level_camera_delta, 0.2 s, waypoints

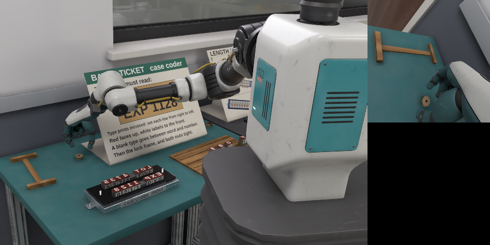R -289 563 1147, 2 99 11, -99 0 12, 26, tips 15 19 124, 15 75 125, 6 44 74, -10 40 66, -21 39 60. Base. Camera 637, 2 38 92, 100 -5 0

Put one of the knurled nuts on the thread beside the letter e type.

R490501526509548497499t500500500i501500500m500500500r500500500l500499500 B501500500
